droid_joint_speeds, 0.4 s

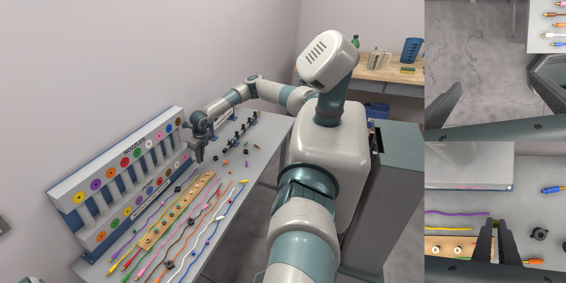R joints 79 46 -94 107 -109 79 -101, 607 -253 60, 13 -4 -99, -26 -96 0, 11. L joints 18 108 -22 111 105 -81 14, 397 603 260, 0 0 -100, 0 -100 0, 128. Torso joints 772. Base. Camera 75 613 876, 38 -73 -57, -91 -40 -9

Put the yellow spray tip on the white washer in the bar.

[0.12, 0.50, -0.03, 0.22, 0.09, -0.01, -0.12, 0.93, 0.00, 0.00, 0.01, -0.01, 0.01, -0.01, -0.01, 0.00, -0.006, 0.000, 0.000, 0.000]
